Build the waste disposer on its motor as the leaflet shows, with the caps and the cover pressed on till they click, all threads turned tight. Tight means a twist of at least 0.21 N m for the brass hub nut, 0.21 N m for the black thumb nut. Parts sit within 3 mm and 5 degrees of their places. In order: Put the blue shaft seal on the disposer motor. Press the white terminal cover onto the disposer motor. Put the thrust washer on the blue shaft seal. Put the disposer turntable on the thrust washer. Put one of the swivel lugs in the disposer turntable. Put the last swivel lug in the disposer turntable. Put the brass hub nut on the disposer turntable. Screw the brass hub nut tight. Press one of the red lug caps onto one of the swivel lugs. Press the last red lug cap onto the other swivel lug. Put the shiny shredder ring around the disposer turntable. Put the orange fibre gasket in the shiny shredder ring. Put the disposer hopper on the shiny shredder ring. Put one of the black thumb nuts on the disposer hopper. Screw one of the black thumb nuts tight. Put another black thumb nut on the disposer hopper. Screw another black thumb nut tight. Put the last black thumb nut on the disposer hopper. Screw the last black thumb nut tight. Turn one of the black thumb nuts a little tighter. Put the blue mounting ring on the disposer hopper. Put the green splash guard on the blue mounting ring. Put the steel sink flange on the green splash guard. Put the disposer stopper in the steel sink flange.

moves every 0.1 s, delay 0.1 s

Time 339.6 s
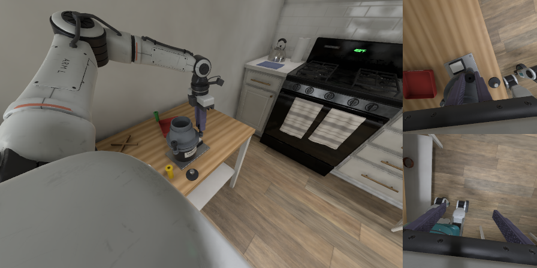C542 R582552237500600500571500429128e609497167 L503598373500600500544500410025e440508340 E545542

L500500500501552500500
L500500500500552501500
L500500500500552501500
L500500500500552500500
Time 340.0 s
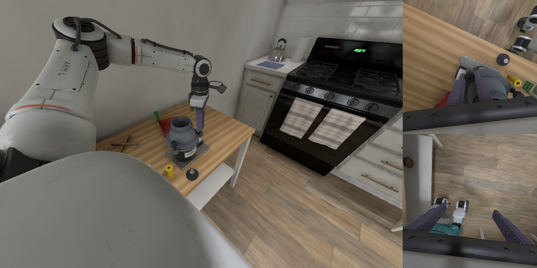C542 R582552237500600500571500429128e609497167 L503598373499600500467500406025e439510340 E545542

L500500500500551500500
L500500500500551500500e500498499
L500500500500552500500
L500500500500552500500
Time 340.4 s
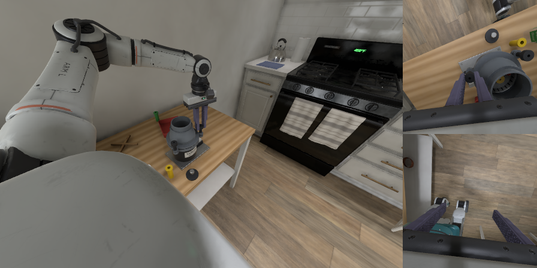C542 R582552237500600500571500429128e609496167 L503597373500600500410500457025e438511340 E545542

L500500500500551500500
L500500500500551500500e501496499
L500499500500552500500
L500499500500548500500
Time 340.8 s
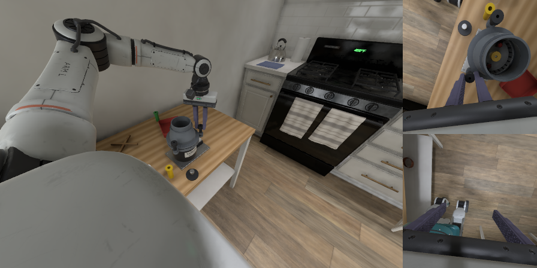C542 R582552237500600500571500429128e609496167 L503597373500600500406500534025e438511340 E545542

L500499500501530500500
hold
hold
hold
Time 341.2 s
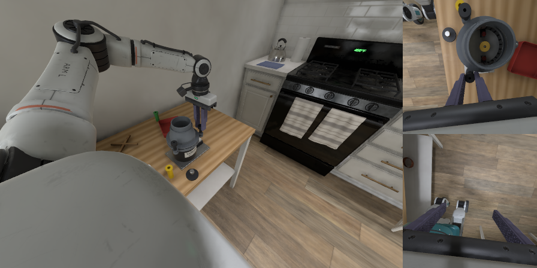C542 R582552237500600500571500429128e609496167 L503597373500600500424500565025e438512340 E545542

L500499500500500500510
hold
hold
hold
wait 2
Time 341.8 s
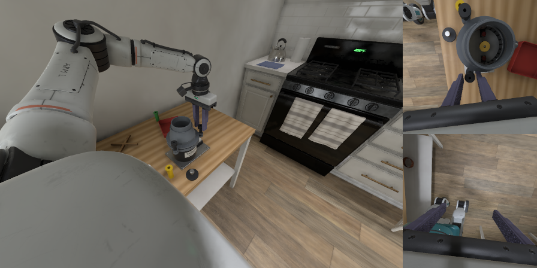C542 R582552237500600500571500429128e609496167 L503597373500600500424500565035e438512340 E545542

L500501500
hold
L500501500500488500500
L500501500500467500500
L500500500500453500500
L500500500500449500500
